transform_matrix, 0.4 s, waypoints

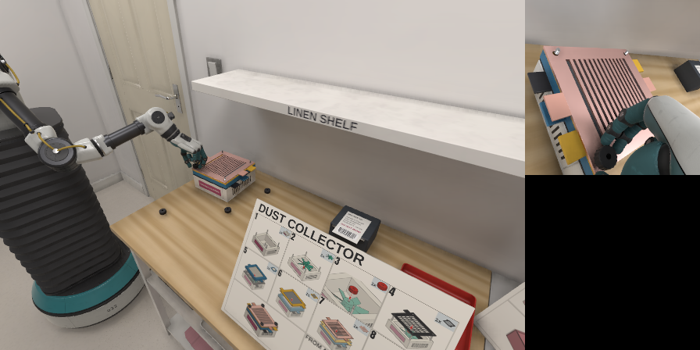R 476 -537 114, -2 -1 -100, 75 -66 0, 26, tips 15 26 125, 24 68 126, 6 67 126, -10 40 65, -21 39 59. Base. Camera 81 -1375 647, 56 62 -55, 74 -67 -1
matrix: 0.661 0.751 -0.017 0.476 0.750 -0.661 -0.014 -0.537 -0.021 -0.003 -1.000 0.114; gripper: 0.026; thumb: 0.015 0.026 0.125; index: 0.024 0.068 0.126; middle: 0.006 0.067 0.126; ring: -0.010 0.040 0.065; little: -0.021 0.039 0.059
base: 0.000 0.000 0.000

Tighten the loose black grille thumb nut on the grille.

matrix: 0.623 0.782 -0.007 0.476 0.782 -0.623 0.001 -0.536 -0.004 -0.006 -1.000 0.115; gripper: 0.004; thumb: 0.016 0.041 0.121; index: 0.022 0.059 0.123; middle: 0.006 0.059 0.123; ring: -0.010 0.041 0.064; little: -0.021 0.039 0.057
